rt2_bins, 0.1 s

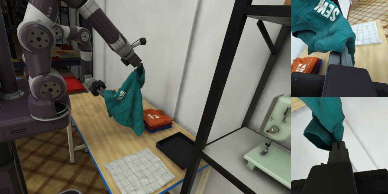R 492 -99 497, 75 37 -55, -17 90 39, 2. L 387 58 263, 27 -93 -24, -85 -11 -51, 6. Base. Camera 8 -829 711, 55 73 -41, 82 -56 11

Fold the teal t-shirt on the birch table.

0 128 125 127 133 129 129 254 129 132 134 130 116 131 246 128 128 128
